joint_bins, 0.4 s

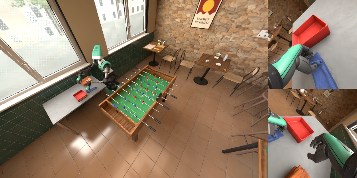R joints 52 18 -38 91 34 -70 11, 613 -27 164, 15 8 -99, 85 49 17, 26, tips 15 26 124, 21 67 125, 4 68 125, -12 68 121, -28 70 109. L joints 48 37 -55 93 23 -70 56, 580 169 25, 0 -1 -100, -99 -14 0, 30, tips 15 -27 123, 21 -71 125, 4 -72 125, -13 -73 122, -28 -75 109. Torso joints 259. Base. Camera 635 1816 1436, -41 -53 -74, -74 67 -6

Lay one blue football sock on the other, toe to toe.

128 128 128 128 128 128 128 70 128 128 128 128 128 128 128 128 128 128 128 128 128 128 128 127 127 127 126 126 130 128 95 128 128 129 128 128 128 128 128 128 128 128 128 128 128 128 128 128 128 128
